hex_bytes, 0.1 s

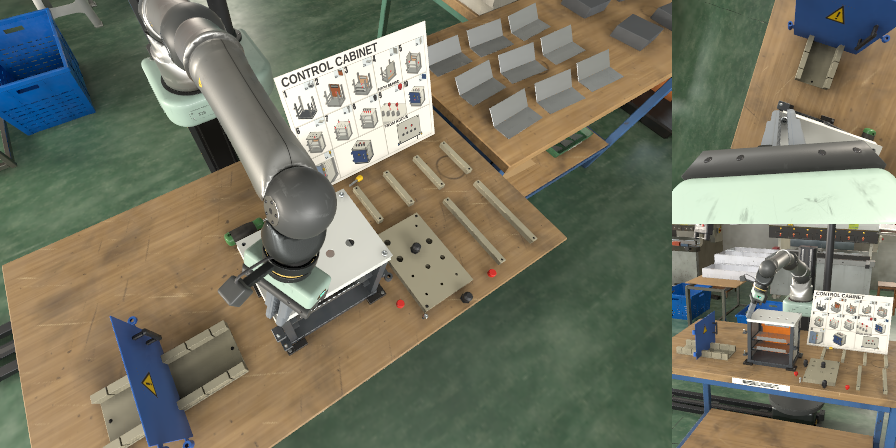R -79 511 120, -21 93 -31, -82 0 57, 9. Base. Camera 750, 2 88 47, 100 -2 0

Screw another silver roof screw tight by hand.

800800800800800800FFD800800800
